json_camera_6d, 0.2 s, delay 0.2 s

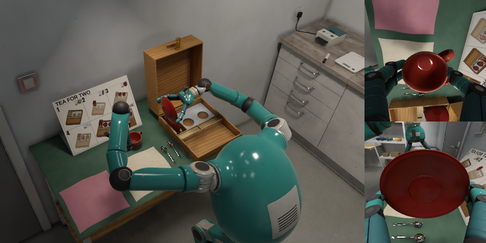R -70 -55 1748, -79 56 -23, -60 -64 49, 126, tips 0 -82 141, 12 80 143, -12 80 143. L -281 99 1623, -12 63 76, -58 -67 46, 73, tips 0 47 145, 12 -42 147, -12 -45 146. Base. Camera 1446, 5 -71 -70
{"right": {"position": [-0.070, -0.055, 1.748], "rotation": [-0.125, -0.525, -0.842, -0.597, -0.638, 0.486], "gripper": 0.126, "thumb": [0.000, -0.082, 0.141], "index": [0.012, 0.080, 0.143], "middle": [-0.012, 0.080, 0.143]}, "left": {"position": [-0.281, 0.099, 1.623], "rotation": [-0.803, 0.389, -0.452, -0.584, -0.668, 0.461], "gripper": 0.073, "thumb": [0.000, 0.047, 0.145], "index": [0.012, -0.042, 0.147], "middle": [-0.012, -0.045, 0.146]}, "base": [0.000, 0.000, 0.000]}

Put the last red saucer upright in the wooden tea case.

{"right": {"position": [-0.070, -0.055, 1.747], "rotation": [-0.125, -0.524, -0.843, -0.597, -0.639, 0.486], "gripper": 0.126, "thumb": [0.000, -0.066, 0.147], "index": [0.012, 0.068, 0.147], "middle": [-0.012, 0.068, 0.148]}, "left": {"position": [-0.281, 0.099, 1.622], "rotation": [-0.803, 0.389, -0.452, -0.584, -0.669, 0.461], "gripper": 0.058, "thumb": [0.000, 0.035, 0.145], "index": [0.012, -0.032, 0.146], "middle": [-0.012, -0.036, 0.146]}, "base": [-0.009, -0.051, 0.001]}
